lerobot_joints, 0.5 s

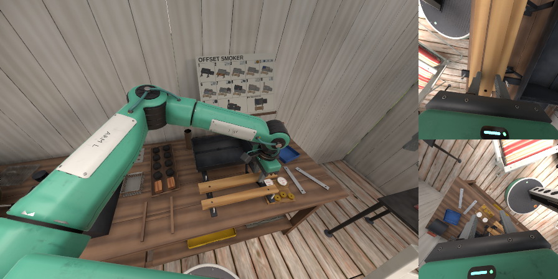R joints 142 81 -111 116 -69 114 -31, 406 -452 437, 0 -1 -100, -94 35 0, 52. L joints 98 -3 -103 89 -81 77 19, 485 -156 198, -1 0 -100, 95 32 0, 31. Torso joints 635. Base. Head 6 41. Camera 139 6 674, 75 8 -66, 10 -99 0
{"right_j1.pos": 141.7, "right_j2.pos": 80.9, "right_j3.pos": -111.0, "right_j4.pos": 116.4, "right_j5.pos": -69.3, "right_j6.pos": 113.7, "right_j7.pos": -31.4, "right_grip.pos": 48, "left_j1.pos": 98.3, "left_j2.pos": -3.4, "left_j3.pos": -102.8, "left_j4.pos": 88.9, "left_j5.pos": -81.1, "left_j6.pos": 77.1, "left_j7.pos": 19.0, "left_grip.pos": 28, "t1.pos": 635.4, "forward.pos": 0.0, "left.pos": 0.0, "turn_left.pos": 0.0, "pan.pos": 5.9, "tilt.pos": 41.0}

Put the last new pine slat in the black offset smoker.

{"right_j1.pos": 141.7, "right_j2.pos": 80.9, "right_j3.pos": -111.1, "right_j4.pos": 116.3, "right_j5.pos": -69.3, "right_j6.pos": 113.7, "right_j7.pos": -31.5, "right_grip.pos": 48, "left_j1.pos": 96.7, "left_j2.pos": -3.8, "left_j3.pos": -104.2, "left_j4.pos": 88.4, "left_j5.pos": -82.5, "left_j6.pos": 75.9, "left_j7.pos": 19.1, "left_grip.pos": 0, "t1.pos": 635.4, "forward.pos": 0.1, "left.pos": -0.1, "turn_left.pos": 0.0, "pan.pos": 5.8, "tilt.pos": 41.0}
